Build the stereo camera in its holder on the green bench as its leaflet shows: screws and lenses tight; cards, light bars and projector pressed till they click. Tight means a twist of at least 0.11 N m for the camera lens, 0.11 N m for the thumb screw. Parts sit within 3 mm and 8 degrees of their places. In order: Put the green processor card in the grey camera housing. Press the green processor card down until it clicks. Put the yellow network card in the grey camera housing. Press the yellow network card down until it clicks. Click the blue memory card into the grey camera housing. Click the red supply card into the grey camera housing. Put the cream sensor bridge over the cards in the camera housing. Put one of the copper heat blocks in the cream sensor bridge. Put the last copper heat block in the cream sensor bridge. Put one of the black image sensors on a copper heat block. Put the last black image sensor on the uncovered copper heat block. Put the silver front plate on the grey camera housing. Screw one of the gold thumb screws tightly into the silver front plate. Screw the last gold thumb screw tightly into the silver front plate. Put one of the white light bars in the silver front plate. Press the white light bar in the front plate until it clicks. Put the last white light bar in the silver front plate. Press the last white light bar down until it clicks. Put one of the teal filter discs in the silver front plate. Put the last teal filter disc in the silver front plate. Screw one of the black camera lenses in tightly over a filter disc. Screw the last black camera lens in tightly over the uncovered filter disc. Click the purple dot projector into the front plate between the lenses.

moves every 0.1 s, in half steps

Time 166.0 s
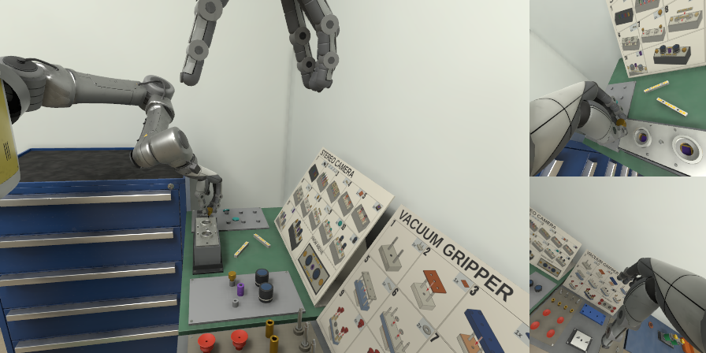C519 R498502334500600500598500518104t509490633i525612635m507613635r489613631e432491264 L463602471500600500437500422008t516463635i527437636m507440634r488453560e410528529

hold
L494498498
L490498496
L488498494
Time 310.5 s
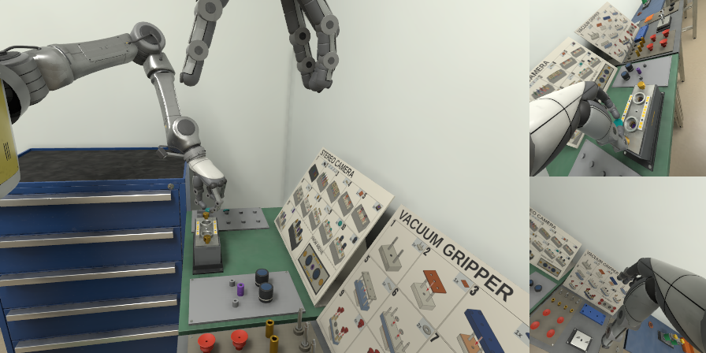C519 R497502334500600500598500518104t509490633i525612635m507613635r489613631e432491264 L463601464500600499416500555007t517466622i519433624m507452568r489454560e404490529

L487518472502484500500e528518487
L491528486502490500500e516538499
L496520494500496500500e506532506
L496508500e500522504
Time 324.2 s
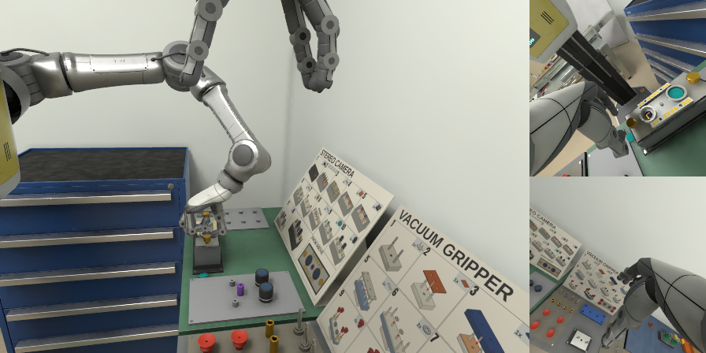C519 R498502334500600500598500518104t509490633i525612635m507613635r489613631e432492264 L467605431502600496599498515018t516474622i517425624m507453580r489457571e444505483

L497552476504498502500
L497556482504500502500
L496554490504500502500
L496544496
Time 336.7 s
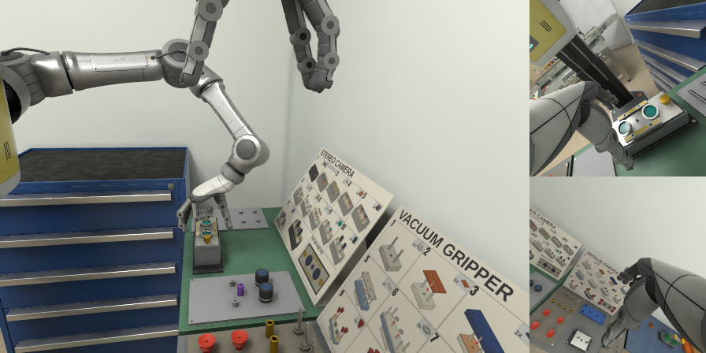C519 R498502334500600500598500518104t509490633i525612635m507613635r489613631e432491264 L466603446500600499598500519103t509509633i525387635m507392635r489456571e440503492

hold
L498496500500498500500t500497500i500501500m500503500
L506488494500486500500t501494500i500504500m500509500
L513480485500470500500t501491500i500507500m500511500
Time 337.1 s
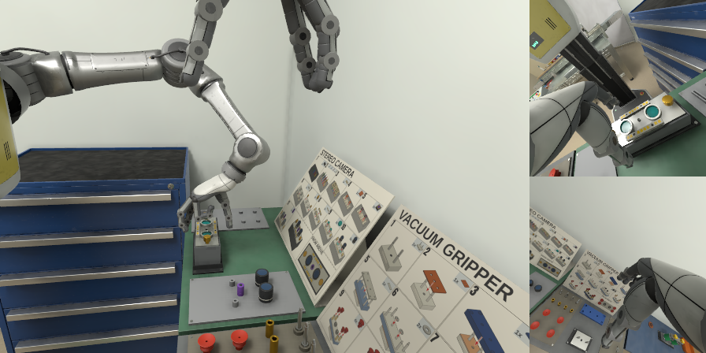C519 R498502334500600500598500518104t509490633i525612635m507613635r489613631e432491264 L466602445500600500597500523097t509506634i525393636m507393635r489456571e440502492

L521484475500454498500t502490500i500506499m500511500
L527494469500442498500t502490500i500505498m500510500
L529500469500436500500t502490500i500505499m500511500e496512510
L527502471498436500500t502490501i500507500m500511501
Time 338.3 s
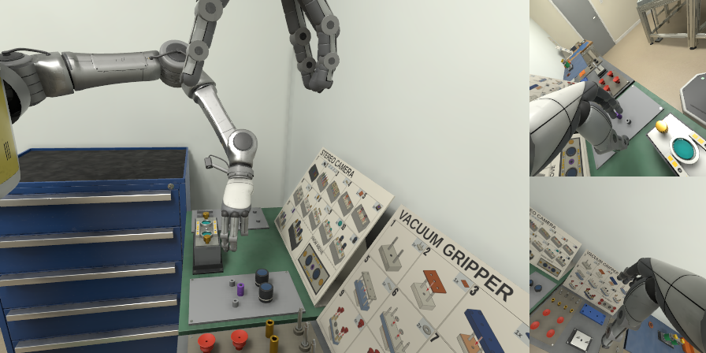C519 R498503334500600500598500518104t509490633i525612635m507613635r489613631e432491264 L484603427499600500499500600043t514479634i525419635m507421635r489456571e435503501

L521504475498436498500t500498500m500501500r500501500
L521502475500436498500t500501501i500500501m500499501r500500501
L521502475500434498500m500499500
L523504473500434498500
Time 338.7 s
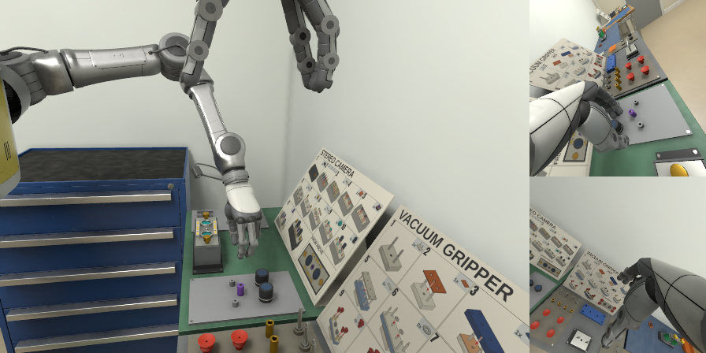C519 R498502334500600500598500518104t509490633i525612635m507613635r489613631e432491264 L489604421499600500447500585042t514478634i525420636m507421635r489456572e437498498

L523504473500436496500
L523504475502436496500
L523504473502436498500
L523504471500436498500
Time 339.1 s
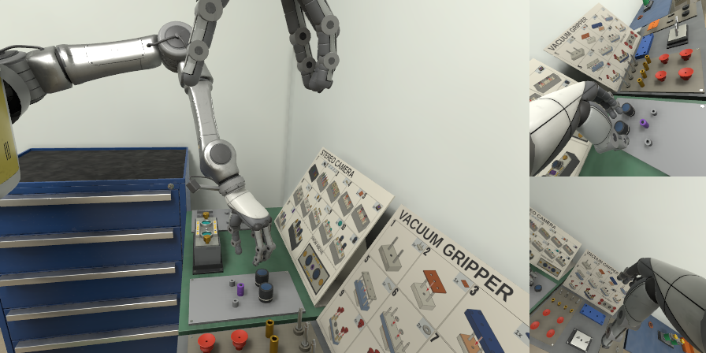C519 R498502334500600500598500518104t509490633i525612635m507613635r489613631e432491264 L494605416499600500418500557042t514478634i525420636m507420635r489456572e441492485

L525504471500436498500e523500427
L525506471502436498500e522522441
L527510471504434498500e522540447
L525514471504436500500
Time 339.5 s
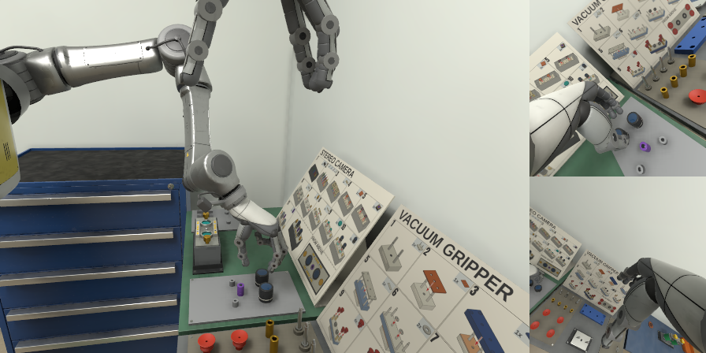C519 R497502334500600500598500518104t509490633i525612635m507613635r489613631e432492264 L501607410500600499401500512042t514478634i525420636m507420635r489456572e445495473

L521520471502446500500
L517524475502458498500
L509518486502476498500
L502508496
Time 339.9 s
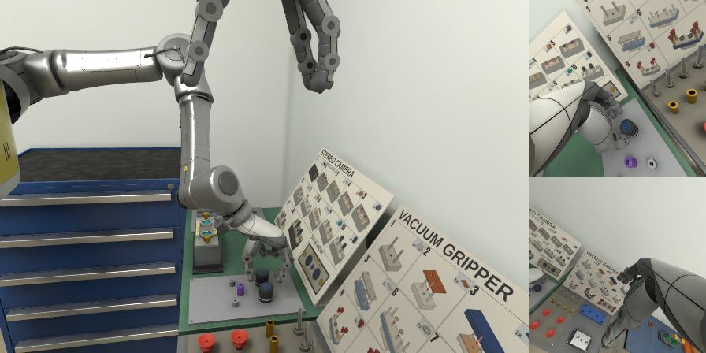C519 R498503333500600500598500518104t509490633i525612635m507613635r489613631e432492264 L505611405499600500402499481042t514478634i525420636m507420635r489456572e448501461

hold
hold
hold
hold
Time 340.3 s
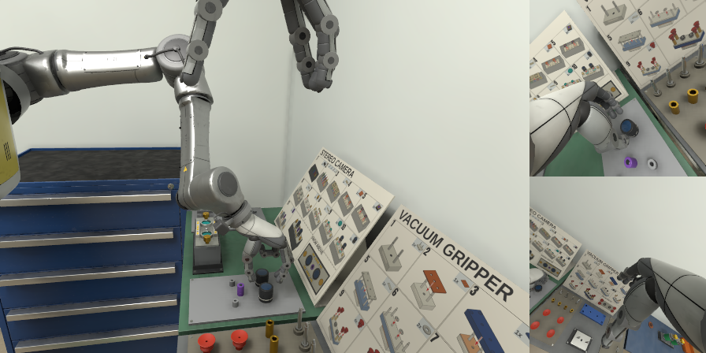C519 R497502334500600500598500518104t509490633i525612635m507613635r489613631e432492264 L505611405500600500402500481042t514478634i525420636m507420635r489456572e448502461

hold
hold
L498512500500500498500
L498526496
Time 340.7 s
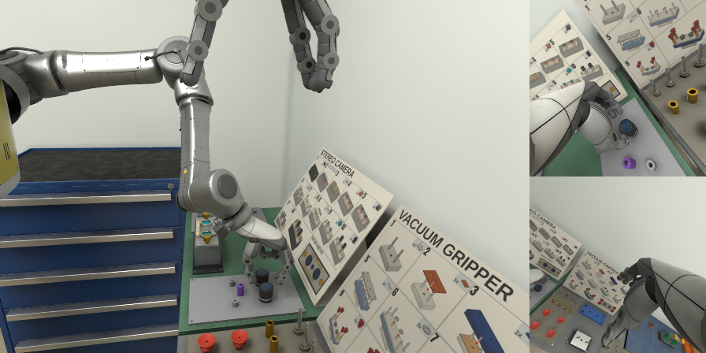C519 R497502334500600500598500518104t509490633i525612635m507613635r489613631e432492264 L505613405500600500402500481042t514478634i525420636m507420635r489456572e449503461

L498530496
L500524500e503522486
L498514502e502514492
hold
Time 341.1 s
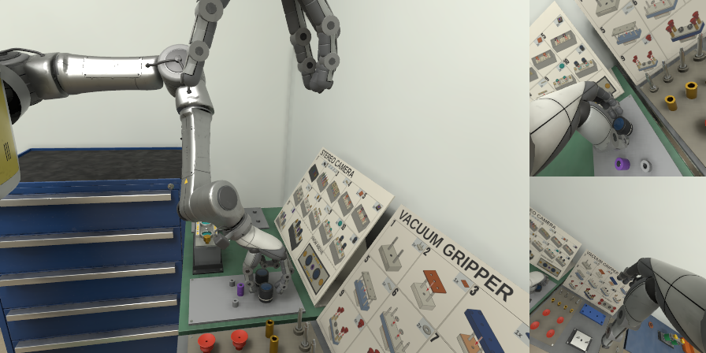C519 R498503334500600500598500518104t509490633i525612635m507613635r489613631e432492264 L505618404500600500402500481042t514478634i525420636m507420635r489456572e449507459

hold
Lt500497500i500503500m500502500
Lt501494500i500507500m500505500
hold
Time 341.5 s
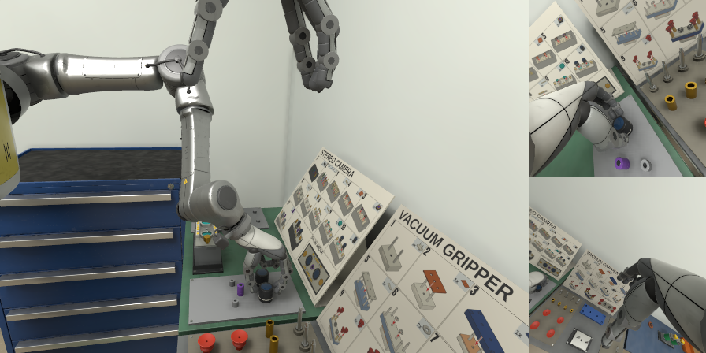C519 R497502334500600500598500518104t509490633i525612635m507613635r489613631e432492264 L505618404500600500402500481036t514476634i525423636m507423635r489456572e449507459

Lt501495500i500507499m500505500
Lt501496500i500507499m500505500
Lt501496500i500506500m500505500
Lt500500499i500499500m500505500
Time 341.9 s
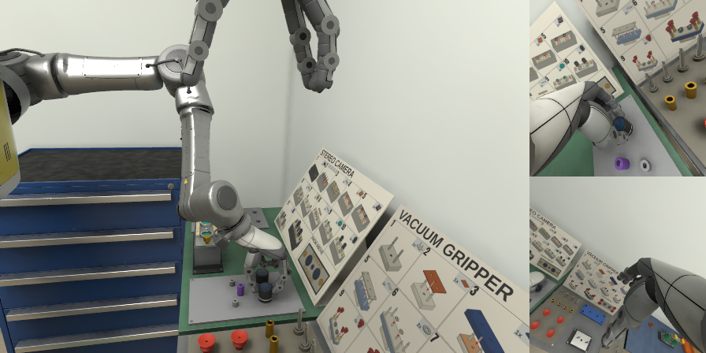C519 R498502334500600500598500518104t509490633i525612635m507613635r489613631e432492264 L505618404500600500402500481026t515472635i526430636m507429636r489456572e449507459

Lt501494498i500502499m500502499
Lt501486497i499506498m500504498r500500497
Lt502483496i499507498m499505497
Lt501485496i499507498r500500497
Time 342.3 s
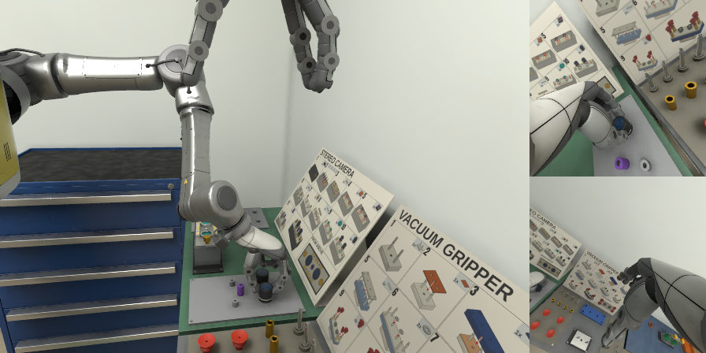C519 R498503334500600500598500518104t509490633i525612635m507613635r489613631e432492264 L505618404500600500402500481024t515470634i526430635m507429635r489456569e449507459

Lt501486497i499508498m500507498r500500497
Lt501487497m500507498r500500497
Lt501487497r500500497
Lt501486496r500500497
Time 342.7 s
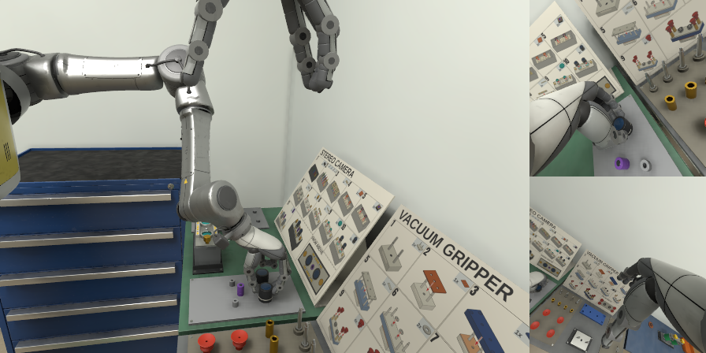C519 R498502334500600500598500518104t509490633i525612635m507613635r489613631e432492264 L505618404500600500402500481024t515470634i526430635m507429635r489456565e449507459

L498494502t501486496r500499497
L496476504500498500500t501486496r500499497
L490458510500494500500t501486497
L483448523500488500500t501486497r500499498
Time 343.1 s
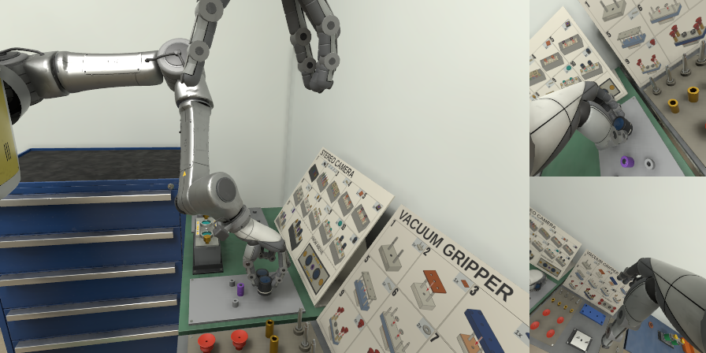C519 R498503334500600500598500518104t509490633i525612635m507613635r489613631e432492264 L504612405501600500402501478024t515470634i526430635m507429635r489455562e449504460

L473446535500486500500t501485496e491450518
L464450547500482500500t501483495i498509497m500508497r500499499e489450522
L456456558500480500500t501481494i498510497m500509496r499499499e485452533
L447462570502476502500t501480494e484464547
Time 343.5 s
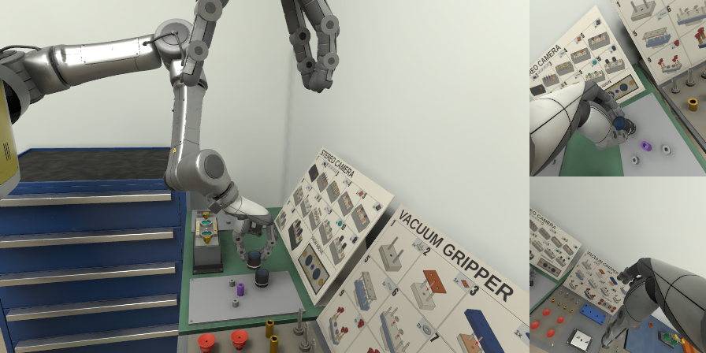C519 R497503334500600500598500518104t509490633i525612635m507613635r489613631e432492264 L497603416501600500406501465024t515470634i526430635m507429635r489454560e446493467

L441468578502472502500t501480494e481486573
L437472584500470502500t501480494
L435478588500470502500t501480494e475500577
L435480586502468502500t501480494e473508579
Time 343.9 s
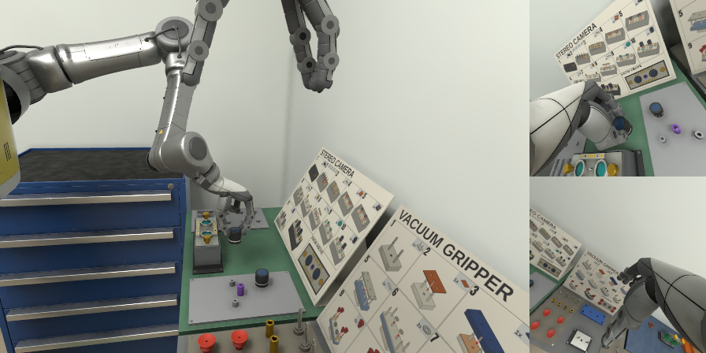C519 R498502334500600500598500518104t509490633i525612635m507613635r489613631e432492264 L486597431501600499414501448024t515470634i526430635m507429635r488454560e441490483

L433486586502468502500t501480494e471508575
L433488586500470502500t501480494e463514583
L433488586500472502500t501480494e459514580
L435492586502474502500t501480494e459510570
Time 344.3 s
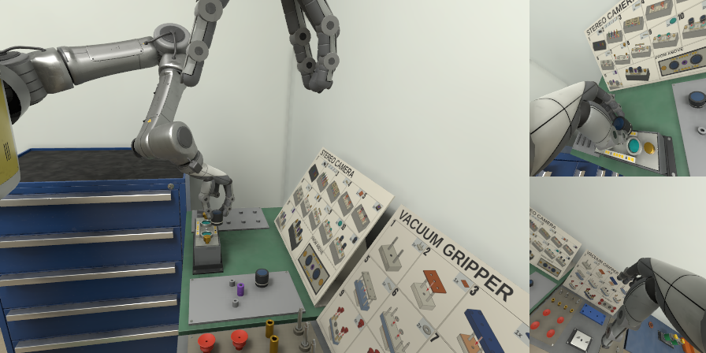C519 R498503334500600500598500518104t509490633i525612635m507613635r489613631e432492264 L471594451501600499429500429024t515470634i526430635m507429635r488454560e433492501

L441498578502478502500t501480494e457524572
L454510558500484502500t501481494e466534557
L471518539500490502500t501481494
L487516518t501480494
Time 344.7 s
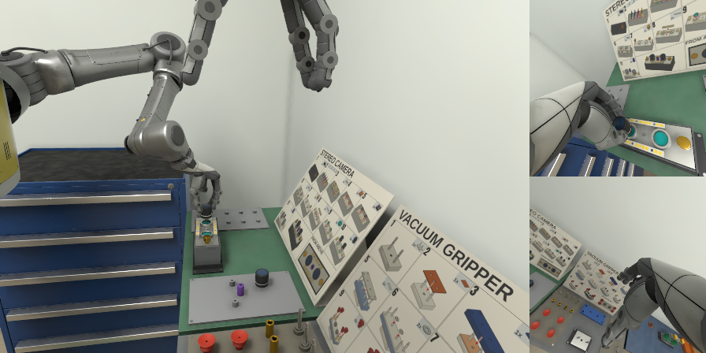C519 R497502334500600500598500518104t509490633i525612635m507613635r489613631e432491264 L463597462500600499437499423024t515470634i526430635m507429635r488454560e426497513

L494508506t501481494
L498502500502500500500t501481494
Lt501481494
Lt500481494
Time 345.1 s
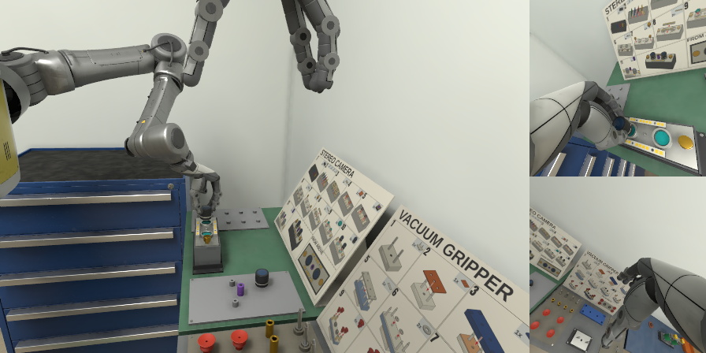C519 R498502334500600500598500518104t509490633i525612635m507613635r489613631e432491264 L463597462500600500437500423024t515470634i526430635m507429635r488454560e426498513

Lt500481494
Lt500481494
Lt500481494
Lt500481494
L498502500t500481494
L498506500t500481494
L498506500t500481495
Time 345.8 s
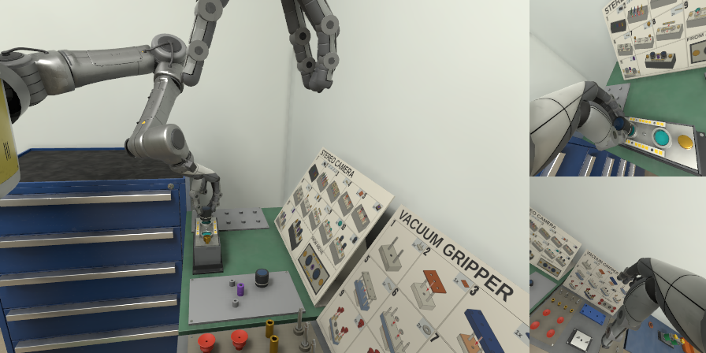C519 R498502334500600500598500518104t509490633i525612635m507613635r489613631e432491264 L463598462500600500437500423024t515470634i526430635m507429635r488454560e426499513

L498506502t500481495
L498508502t500481494
L498508502t500480494
L498506502t500480494
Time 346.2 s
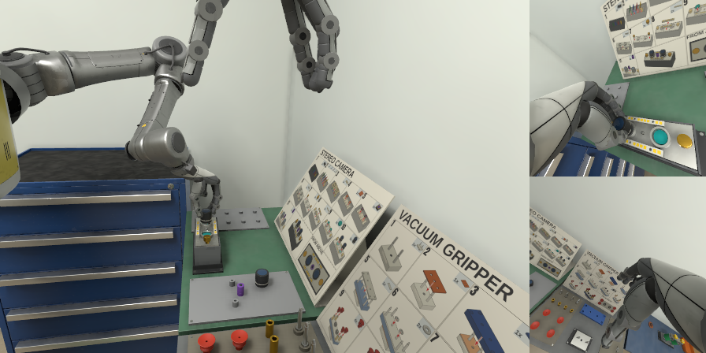C519 R498502334500600500598500518104t509490633i525612635m507613635r489613631e432491264 L463600462500600500437500423024t515470634i526431635m507429635r488454560e427500512

Lt500480494m499508497
Lt500480494
Lt500480494
Lt500480494
Lt500480494
L496502504500504500500t500481494
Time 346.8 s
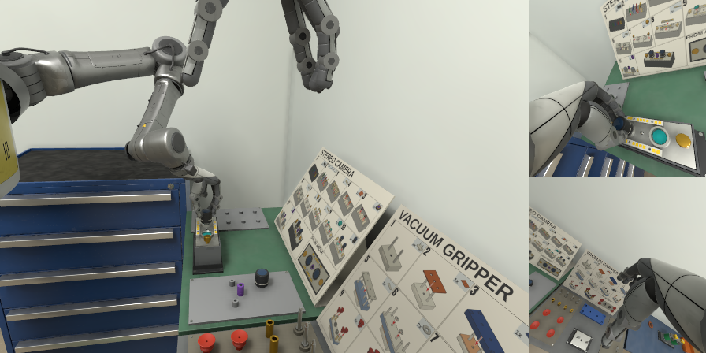C519 R497503334500600500598500518104t509490633i525612635m507613635r489613631e432492264 L463600461500600500437500423024t515470634i525431635m506430635r488454560e427500512

L496502502500524500500t499481495e479522531
L496500504500552500500t499482495
L494500504498582498500t499482495i499509498m500507498
L496500504498604498500t499482495e422488567
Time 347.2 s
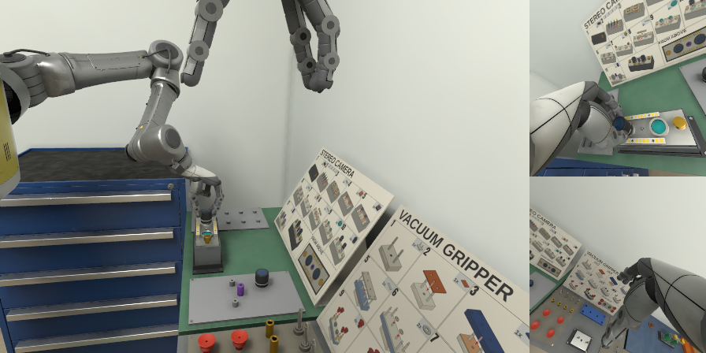C519 R498502334500600500598500518104t509490633i525612635m507613635r489613631e432492264 L463600461500600500414500449024t515470634i525431635m506430635r488454560e419503521

L496500504500614500500t499482495
L496500504500618500500t499482495e420476553
L496500504498618500500t499483495
L496500504498618500500t499483495
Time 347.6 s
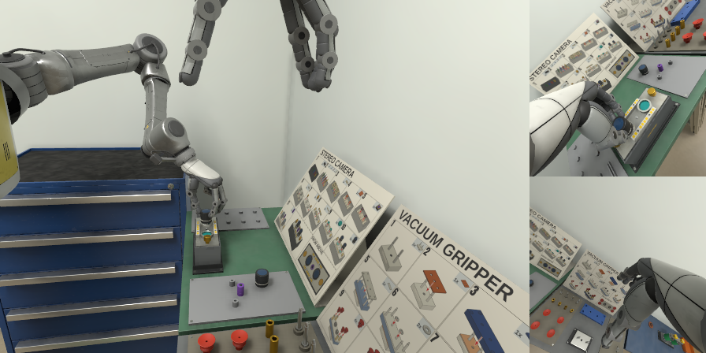C519 R497502334500600500598500518104t509490633i525612635m507613635r489613631e432492264 L463600461500600501405499530024t515470634i526431635m506429635r488454560e404497532

L498500504498616500500t499483495
L500500502498616498500t499483495
L500500502498616500500t499483495
L500498502498616500500t499483496e561504458
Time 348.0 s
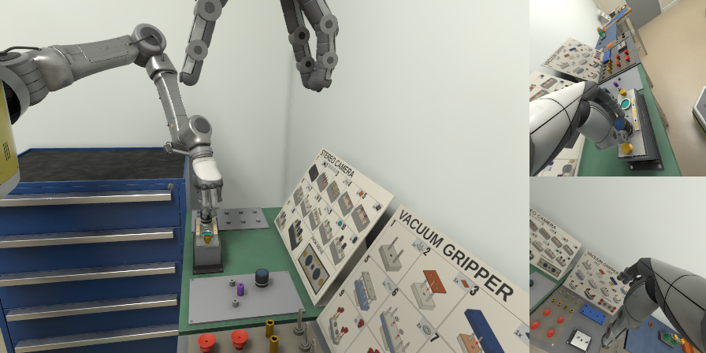C519 R497502334500600500598500518104t509490633i525612635m507613635r489613631e432492264 L462600462501600500460500592024t515471634i526431635m506430635r488454560e407490527

L500498500500616502500t499483495e555544472
L498500504502616502500t499482495i499508497e557562472
L498500504502616502500t499482495
L500500502502616502500t498483495
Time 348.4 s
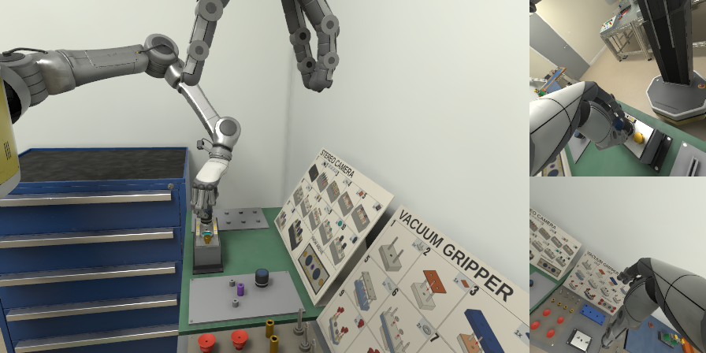C519 R498502334500600500598500518104t509490633i525612635m507613635r489613631e432492264 L463600462501600499542500591024t515470634i526431635m506429635r488454560e419499521

L500500500502616502500t498484495
L498500500502616500500t498484496
L498500500502618500500t498483496
L498500500504618500500t498483496e557490412
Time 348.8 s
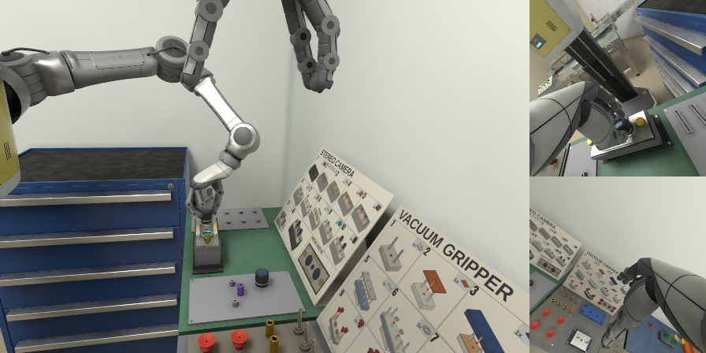C519 R498502334500600500598500518104t509490633i525612635m507613635r489613631e432492264 L463600462501600498596499528024t515471634i526431635m506430635r488454560e432500505

L498500500504616500500t498483495i498508498
L496500500504616500500t498483495
L496500500502616500500t498483495e528470431
L496500500502618500500t498483495
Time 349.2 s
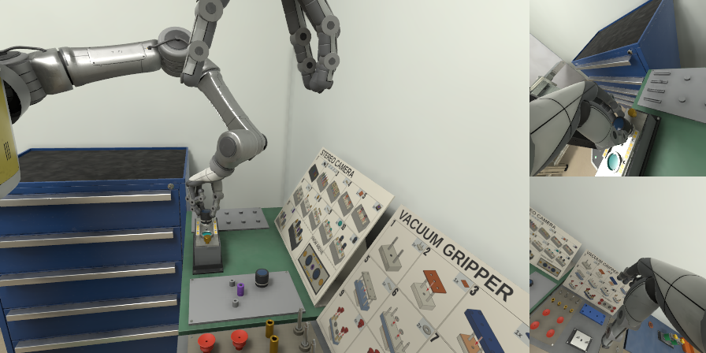C519 R498503334500600500598500518104t509490633i525612635m507613635r489613631e432491264 L463600462501600499584499446024t515471634i526431635m506430635r488454560e439494491

L496500500504616500500t498483495
L496500502504614500500t498483495
L496500502502596500500t498483495
L494500502502572500500t498483495m501506498e499474478
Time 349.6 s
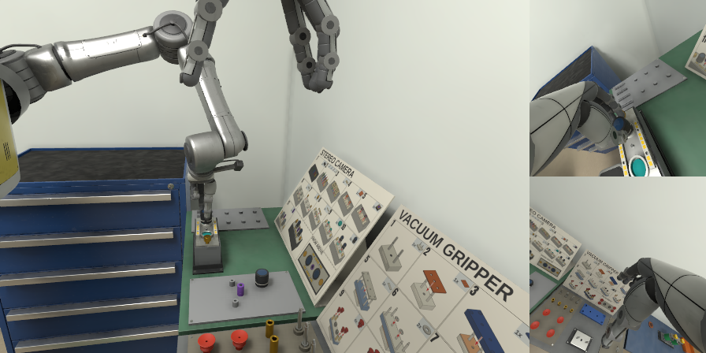C519 R498503334500600500598500518104t509490633i525612635m507613635r489613631e432492264 L463600462501600500528499404024t515471634i526431635m506430635r488454560e439486484

L494500502500540500500t498482495
Lt498483496
L496500502t498483496
Lt498483496
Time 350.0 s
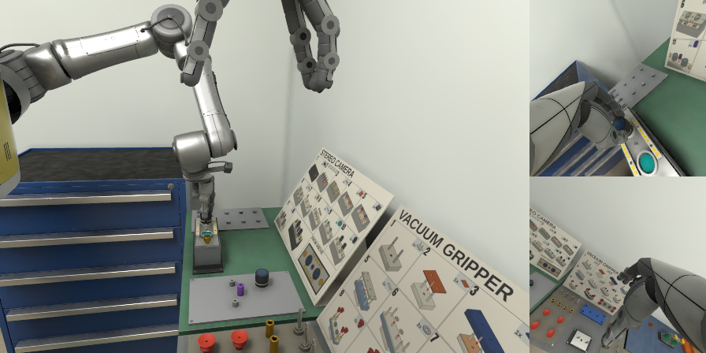C519 R498502334500600500598500518104t509490633i525612635m507613635r489613631e432492264 L463600462501600499503499400024t515471634i526431635m507430635r488454560e439483483

Lt498487496i499506498m500505498
Lt499496499i500502500m500502500
Lt500501500i500499500m500499500
hold
Lt500501500m500499500
Li500499500m500499500
Lt500503500i500497500m500497500
Lt499506500i500492500m500494500r500501503
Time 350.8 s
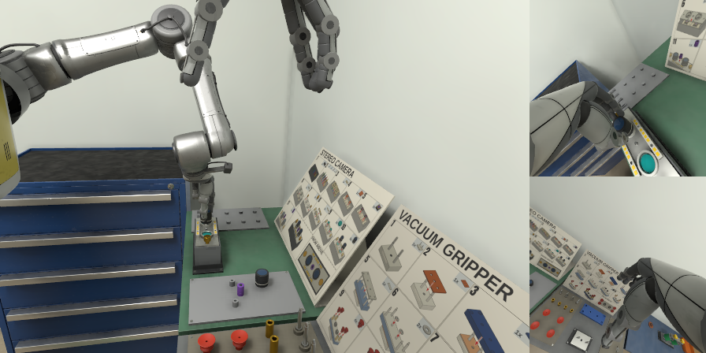C519 R498502334500600500598500518104t509490633i525612635m507613635r489613631e432492264 L463600462500600500504499400031t514474634i526427635m507426635r488454560e439483483

Lr500501506
Lt500502500r501501506
Lm499499500r501501506
Lr500501505
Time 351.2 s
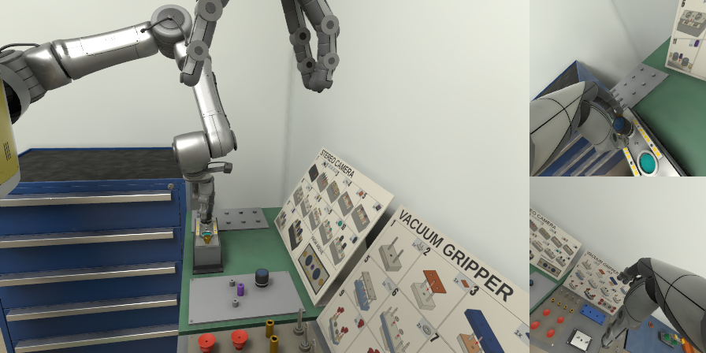C519 R498502334500600500598500518104t509490633i525612635m507613635r489613631e432492264 L463600462500600500504499400040t514478634i526421635m507422635r489455568e439483483

L498498502500496500500r500501504
L498496502500474500500
L498494502500448500500
L498494502500418500500
